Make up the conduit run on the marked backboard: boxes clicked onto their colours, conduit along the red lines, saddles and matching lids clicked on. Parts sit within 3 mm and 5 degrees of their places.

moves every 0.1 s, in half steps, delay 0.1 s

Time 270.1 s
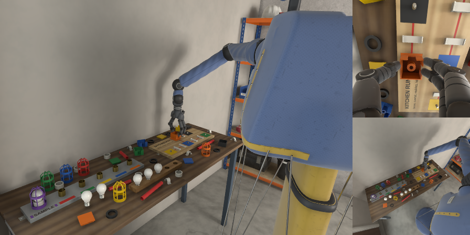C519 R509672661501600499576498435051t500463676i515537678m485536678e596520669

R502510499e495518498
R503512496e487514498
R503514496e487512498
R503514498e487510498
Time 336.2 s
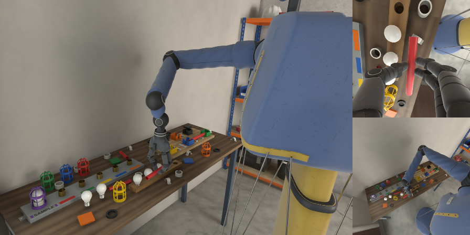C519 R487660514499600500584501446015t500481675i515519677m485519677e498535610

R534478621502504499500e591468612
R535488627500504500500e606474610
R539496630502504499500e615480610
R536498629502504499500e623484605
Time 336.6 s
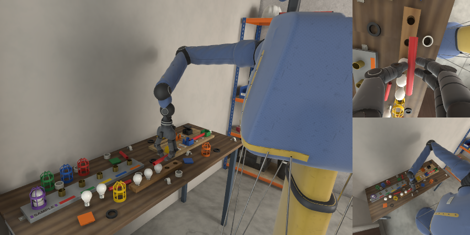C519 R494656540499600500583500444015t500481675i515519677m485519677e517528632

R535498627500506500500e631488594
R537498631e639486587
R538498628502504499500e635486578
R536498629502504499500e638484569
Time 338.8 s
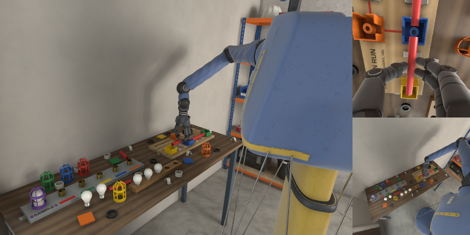C519 R518669624499600500577501436015t500481675i515519677m485519677e597524669

R502502495
R500508496
R501514497500498500500e487502498
R501516497
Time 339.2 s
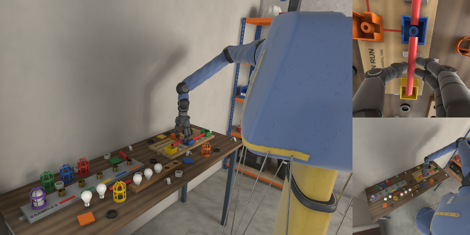C519 R518671624500600500577500437015t500481675i515519677m485519677e596524669

R501516497
R503516496
R501514497
R501510497
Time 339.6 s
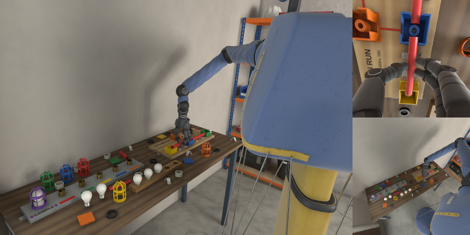C519 R518675624500600499578500437015t500481675i515519677m485519677e594525669

R501506497
R501502497
R502500499
hold
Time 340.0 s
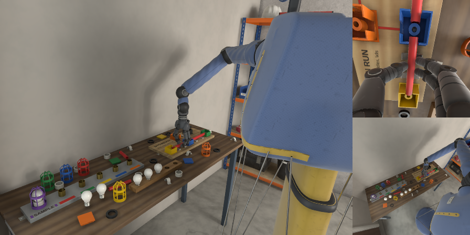C519 R518677624500600499578500437015t500481675i515519677m485519677e593526669

hold
hold
R501498497t500503499i500497499m500498500
Rt500499500i500499500m500499500
R501496497t500498500i500502500m500501500
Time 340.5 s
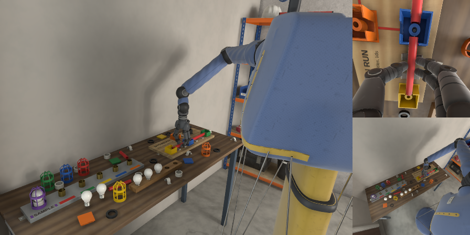C519 R518677624500600499578500437016t500481675i515519677m485519677e593526669

R501490497t500497500i500503500m500503500
R501476497t500497500i500504500m500505500
R497460495500498500500t500494500i500506500m500507500
R480454488500494500500t500494501i500506501
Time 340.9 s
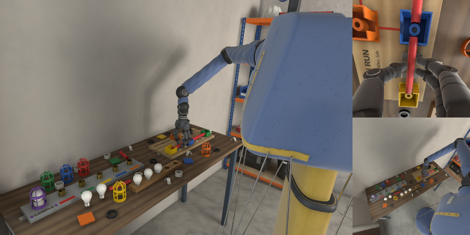C519 R518676624500600499578500437021t500478675i515522677m485521677e594526669

R460458481500486500500t500495501m500505501
R431468470500476500500t500497501i500503501e429488487
R404476460502466499500i500502500
R385482455502456499500
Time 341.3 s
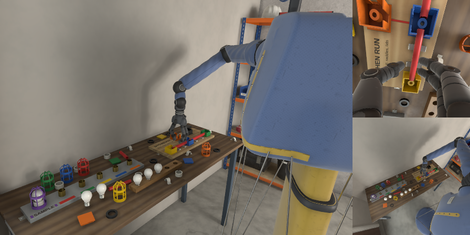C519 R509668620500600499584500445033t500472676i515527678m485527678e588523668

R380490450500450500500t500499500
R380492450500446500500e378496459
R382494449500442500500
R380494450501438502500
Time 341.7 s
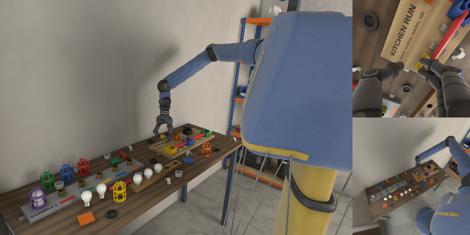C519 R485666611501600499597499477035t500471676i515528678m485528678e562522661

R379496449501438502500
R379498449501440502500e384494432
R380498450500444500500e384496425
R379500449501446502500
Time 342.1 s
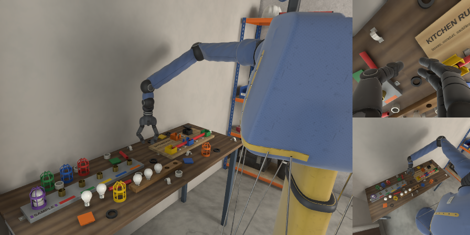C519 R459666601501600499598499521035t500470676i515529678m485528678e537521649

R385506450501452502500
R399512458501462502500
R414518466501470502500
R446528478501480502500
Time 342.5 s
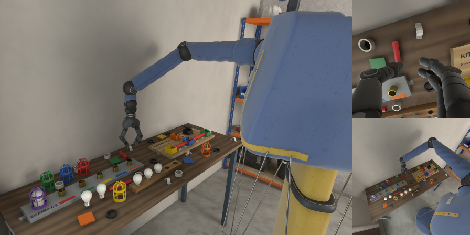C519 R434668592502600500585499553035t500470676i515529678m485528678e516522632

R474530487501490502500
R493528495
R499518498
hold
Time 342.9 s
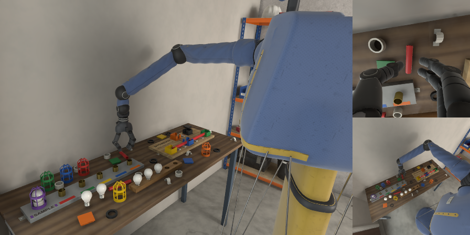C519 R426674589502600500579499562035t500470676i515529678m485528678e509526625

R503502496
hold
hold
R501508497501498502500
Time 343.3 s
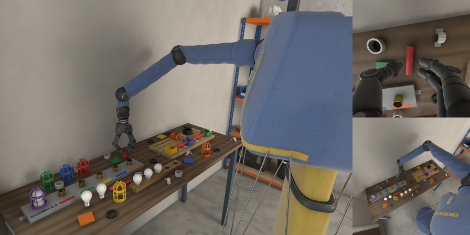C519 R426676589501600500579499561035t500470676i515529678m485528678e508527624

R501522497
R503532496499498503500
R501530497
R501522497e488518486
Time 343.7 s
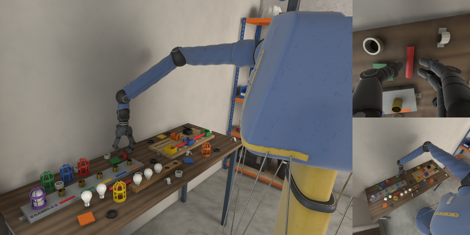C519 R426680589500600500578500562035t500470676i515529678m485528678e508530624

R503514496
R501506497
hold
hold
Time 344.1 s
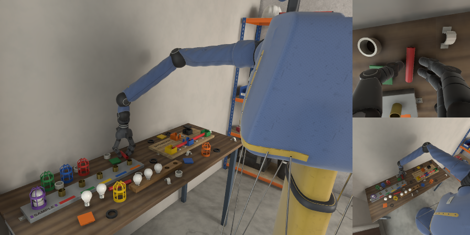C519 R426684589500600500578500562035t500470676i515528678m485528678e507531622

R501500497t500508500i500492500m500492500
R500498496t500511500i500489500m500489500
R497498495t500511500i500488500m500488500
R497498495t500501500i500499500m500499500
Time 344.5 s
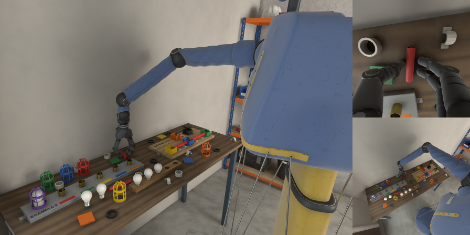C519 R426684588500600500578500562024t500476676i515523678m485523678e507531622

R500498496t500504499i500497499m500498499
Rt500507497i500495498m500495498
Rt500508497i500494498
Rt500508497i500494498m500494498
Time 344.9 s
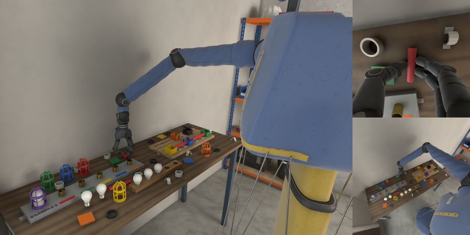C519 R425684588499600500578501562016t500481676i515519678m485519677e507531622

hold
hold
R503488496
R503476498
R504460500
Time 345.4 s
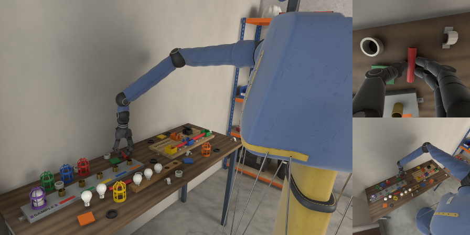C519 R425683588499600500578501562015t500481676i515519678m485519677e507531622

R508448502
R519434510500498500500
R536430519
R557436537500496500500
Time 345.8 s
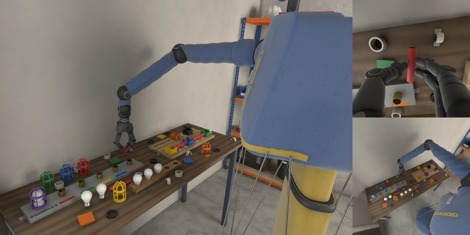C519 R428672590499600500578501563015t500481676i515519678m485519677e510525626

R576448549501496497500
R593462560501494497500
R604474566499494498500e585474569
R608486570499494498500
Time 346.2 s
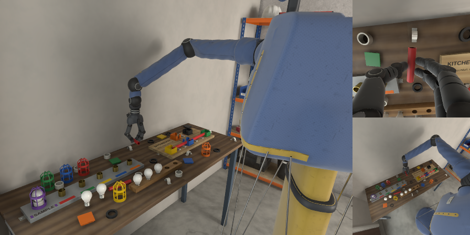C519 R444662601499600500575500566015t500481676i515519678m485519677e524516640

R608492570499494498500
R611498571499494498500
R611498571500492500500
R610498569502492499500
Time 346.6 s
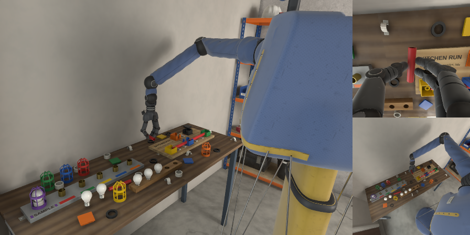C519 R467661616499600499572501569015t500481676i515519678m485519677e546513654

R611498571501494497500e605496544
R608496570499494498500e607496539
R608498570499494498500
R604498567500494500500e622520533
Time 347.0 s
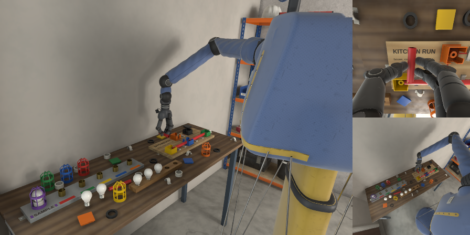C519 R490661631499600499569501573015t500481676i515519678m485519677e570512664

R599502561502496499500
R589502556501496497500
R578504548
R565506539500498500500
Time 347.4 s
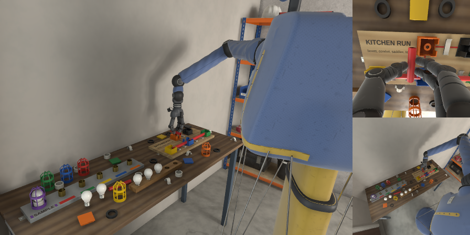C519 R510662644500600499566501575015t500481676i515519678m485519677e594515669

R552510531
R533516518502498499500
R518522508
R505522502
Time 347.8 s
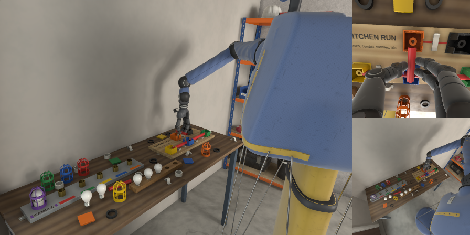C519 R519665649500600500565500576015t500481676i515519678m485519677e606516670

R502518499e508534498
R501510497e513536499
Re509524500
hold
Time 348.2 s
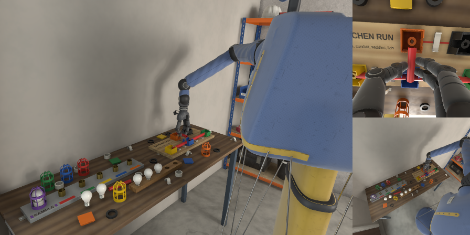C519 R519669650500600500565500576015t500481676i515519678m485519677e607521670

hold
hold
hold
R502500495
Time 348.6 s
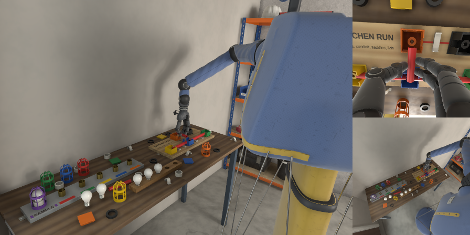C519 R519669650500600500565500576015t500481676i515519678m485519677e607521670

R502504495499498503500
R502510495
R501514497
R501518497
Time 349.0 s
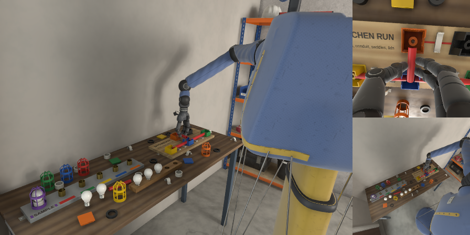C519 R519671649499600499564501576015t500481676i515519678m485519677e607522670

R501518497
R503516496
R503512496
R501510497
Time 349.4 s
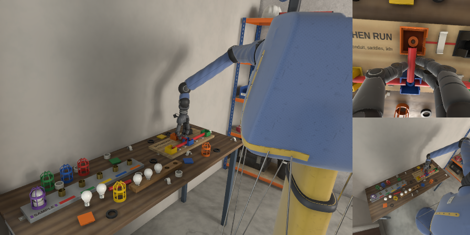C519 R519675649499600499565501576015t500481676i515519678m485519677e605523670

R501506497
R501504497
hold
hold
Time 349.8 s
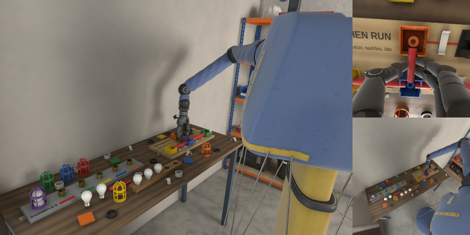C519 R519677649499600499565501576015t500481676i515519678m485519677e604524670

hold
R501498497t500503499i500497499m500497499
Rt500500499i500499500m500499500
R501496497t500498500i500501500m500501500
R501490497t500497500i500503500m500503500
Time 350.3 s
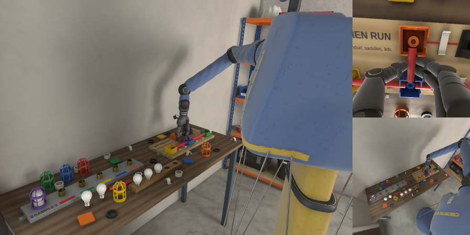C519 R519678649499600499565501576017t500480676i515519678m485519678e604524670

R501470497t500496500i500504500m500504500
R499450494500498500500t500492500i500508500m500508500
R490438474500494500500m500506500e505482502
R476438449500488500500t500495501e481484499
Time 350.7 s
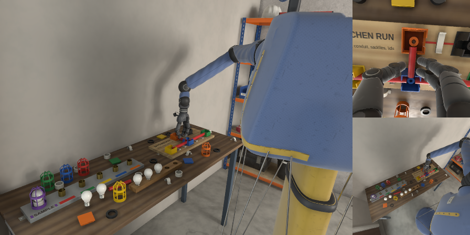C519 R519671648499600499564501577028t500474676i515525678m485525678e606523670

R458448421502482499500t500497501m500502500e451486498
R442462397502478499500
R433476381501474502500
R436486378500470500500
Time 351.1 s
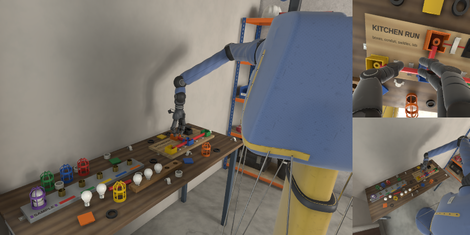C519 R509661631498600500553501585035t500470677i515528678m485528678e598520669

R437492375501468502500e386504477
R434496374501466502500e378502470
R434496374501464502500e379504465
R434496374499462503500e381508457
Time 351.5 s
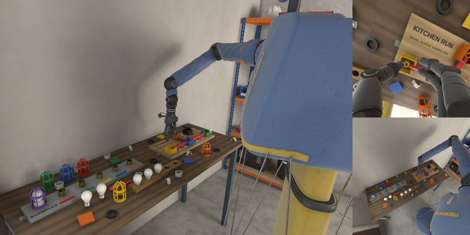C519 R495661606497600501531500595036t500470677i515528678m485528678e574520665

R437498375499462503500e387508454
R437498375499460503500e387510446
R435496376499460503500e388508439
R435496376499460503500e392510435
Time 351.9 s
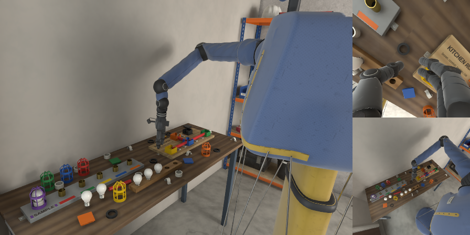C519 R480661580496600500503500600036t500470677i515528678m485528678e547521655

R435496376499462503500e396510430
R437496375499462503500e397506423
R435496376499462503500
R435498376499462503500
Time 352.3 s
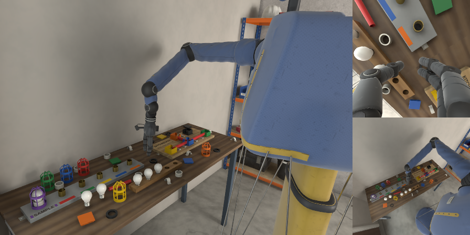C519 R466661555495600498475500597036t500470677i515528678m485528678e524523639

R435496376499466503500
R437498375497468504500
R435504376497470504500e422508402
R435512380499472503500e426512397
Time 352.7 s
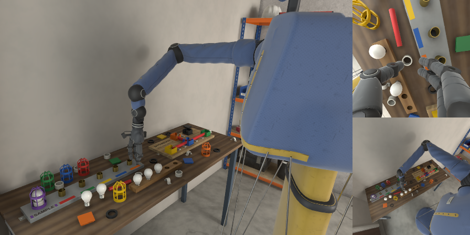C519 R452661529494600496452501588036t500470677i515528678m485528678e504524620

R442524393499476503500
R453536409499482503500
R471546445499488503500
R486546471499492503500
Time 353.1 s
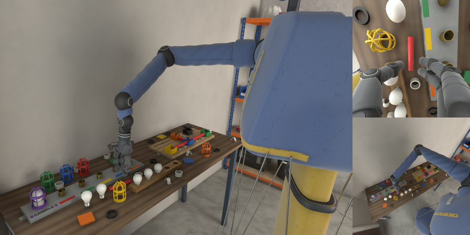C519 R440667508494600495439501579036t500470677i515528678m485528678e490528599

R496536493
R501524497
R502510499
hold
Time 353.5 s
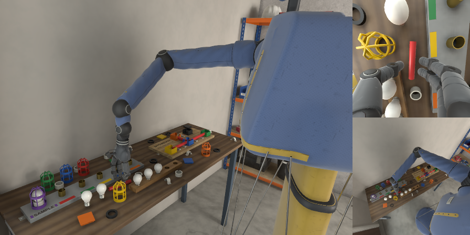C519 R439675507494600494437500577036t500470677i515528678m485528678e488534594

hold
R505510497500498500500
R509524500500496500500
R509532500
R504532500501498502500
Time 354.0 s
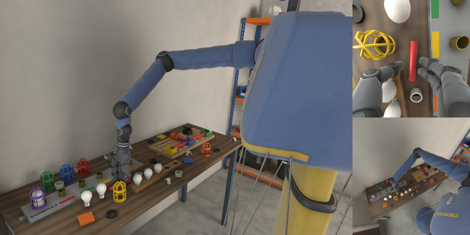C519 R440677506494600494436500576036t500470677i515528678m485528678e488536594

R503526498
R502516499
R502506499
hold
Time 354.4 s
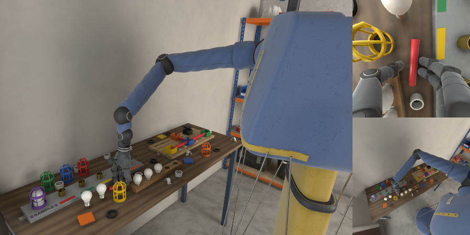C519 R440683507493600494435500576036t500470677i515528678m485528678e488539593

hold
Rm500501501
Rt500504500i500496500m500497501
R500500500t500512500i500488500m500489501
R498500501t500512500m500489500
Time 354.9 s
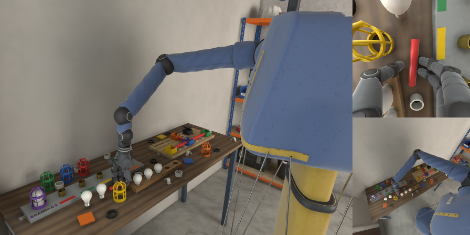C519 R440683507493600495435500576032t500472677i515527678m485527678e488539593

R498502501t500504500i500493500m500492500
R500502500t500504499i500497499m500496499
Rt500507497i500496498m500495498
R502500499t500510496i500495498m500494498
R502500499
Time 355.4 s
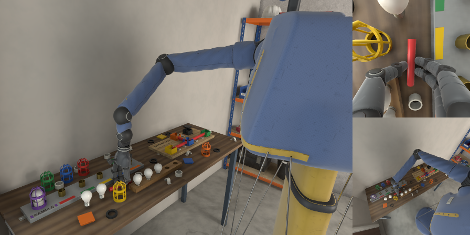C519 R439683508493600495435499576015t500481676i515518678m485519678e489539593

Rt500508497i500495498
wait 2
R501490497
R502476499
R503458501500506500500
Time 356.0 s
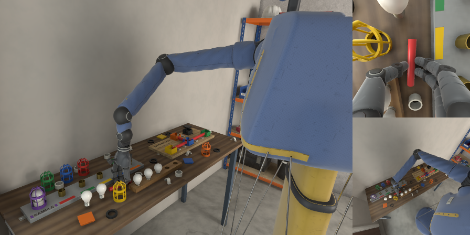C519 R439683508493600494435500576014t500482676i515518677m485519678e489539594

R507442508500512500500
R515430523500520500500
R525428544500526500500
R537436569500534500500
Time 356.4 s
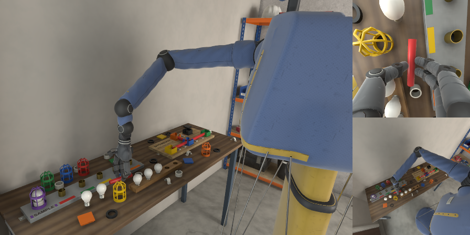C519 R441672510492600495441500581014t500482676i515518677m485519678e490533599

R546452589499540498500
R554466608499550498500e566484593
R557480617501556497500e575490596
R560490622502562499500e579496591
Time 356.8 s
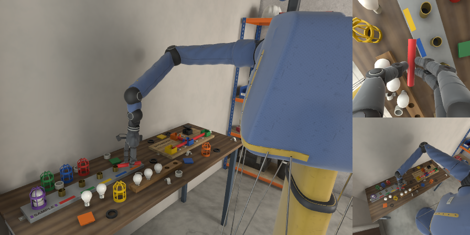C519 R450662528491600497467500594014t500482676i515518677m485519678e502527617

R561496621502566499500e586500592
R561496621500570500500
R560498622499572498500
R560500622501574497500
